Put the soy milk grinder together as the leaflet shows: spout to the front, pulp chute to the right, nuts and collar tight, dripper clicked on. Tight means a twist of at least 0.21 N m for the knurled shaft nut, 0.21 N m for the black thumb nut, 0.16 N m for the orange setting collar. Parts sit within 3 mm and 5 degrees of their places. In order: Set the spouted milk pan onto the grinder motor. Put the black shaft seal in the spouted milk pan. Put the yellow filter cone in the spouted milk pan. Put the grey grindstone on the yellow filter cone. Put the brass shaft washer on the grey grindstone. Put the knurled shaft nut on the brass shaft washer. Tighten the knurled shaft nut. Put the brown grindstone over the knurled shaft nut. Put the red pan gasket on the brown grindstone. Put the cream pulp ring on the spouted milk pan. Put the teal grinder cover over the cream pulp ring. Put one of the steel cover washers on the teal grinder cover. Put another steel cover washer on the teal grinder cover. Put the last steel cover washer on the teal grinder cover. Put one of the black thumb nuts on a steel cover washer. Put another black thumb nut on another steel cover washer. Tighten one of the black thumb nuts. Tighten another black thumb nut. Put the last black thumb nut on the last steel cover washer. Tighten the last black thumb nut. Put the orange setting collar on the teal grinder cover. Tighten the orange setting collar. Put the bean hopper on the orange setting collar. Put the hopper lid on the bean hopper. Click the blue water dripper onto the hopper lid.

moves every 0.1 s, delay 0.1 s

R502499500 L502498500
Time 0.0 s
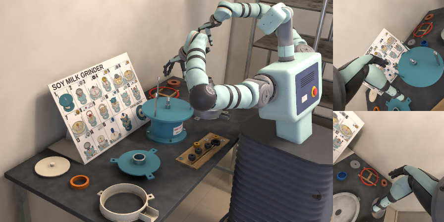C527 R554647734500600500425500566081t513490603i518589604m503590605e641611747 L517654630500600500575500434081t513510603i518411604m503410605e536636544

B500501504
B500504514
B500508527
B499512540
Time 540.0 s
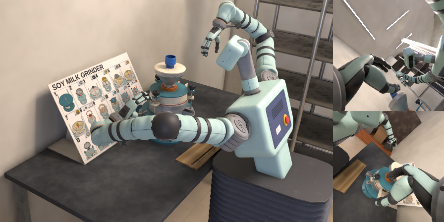C527 R557642678500600500426500433063t513501604i520577605m505576605e629635723 L488661578571516569478598500047t513491604i518432605m504431605e506647514

hold
hold
hold
hold
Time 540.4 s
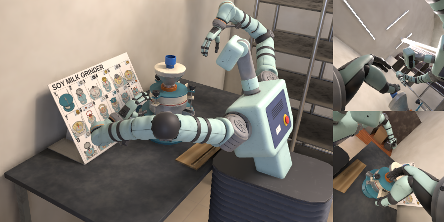C527 R557642678500600500426500433063t513501604i520577605m505576605e629635723 L488661578571516569478598500047t513491604i518432605m504431605e506647514

done
